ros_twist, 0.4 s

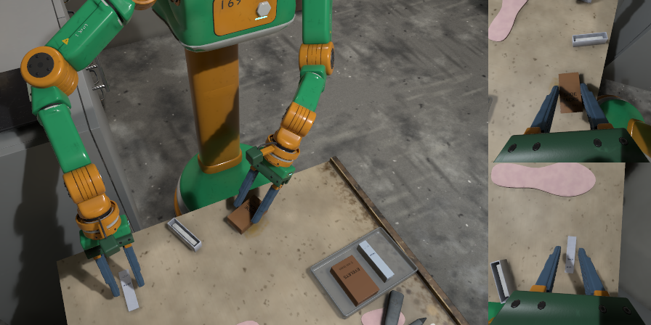R 424 -376 609, 40 0 -92, 1 -100 0, 35. L 365 -101 607, 14 -51 -85, -93 -35 6, 43. Camera 791 -298 1360, -57 25 -78, 41 91 0

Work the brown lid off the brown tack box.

right_twist: {linear: {x: 0.000, y: 0.000, z: 0.000}, angular: {x: 0.00, y: 0.00, z: 0.00}}
right_gripper: {position: 0.035}
left_twist: {linear: {x: 0.004, y: 0.000, z: 0.009}, angular: {x: 0.05, y: -0.08, z: -0.01}}
left_gripper: {position: 0.033}
